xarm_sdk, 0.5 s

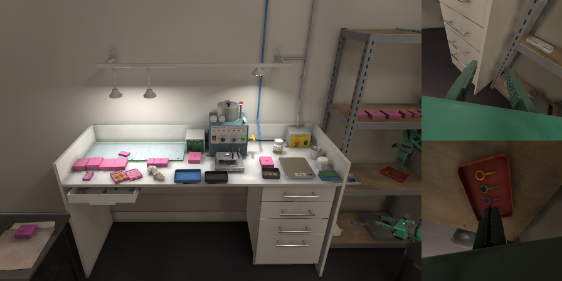R 225 -661 637, 0 0 -100, -37 -93 1, 3. L 292 -44 611, 90 -33 -28, -34 -94 0, 58. Base. Camera 426 1376 1633, 49 -75 -44, -84 -54 0
right.set_servo_cartesian([225.1, -660.5, 636.7, 179.7, 0.0, -21.7])
right.set_gripper_position(24)
left.set_servo_cartesian([292.1, -43.9, 610.7, 179.9, -73.9, -19.9])
left.set_gripper_position(473)
base.move(0.0, 0.0, 0.0)

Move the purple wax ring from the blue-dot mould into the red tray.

right.set_servo_cartesian([261.5, -650.8, 611.4, 179.8, -7.7, -31.0])
right.set_gripper_position(0)
left.set_servo_cartesian([292.0, -43.8, 610.6, 180.0, -73.9, -19.9])
base.move(0.2, 0.1, 0.0)
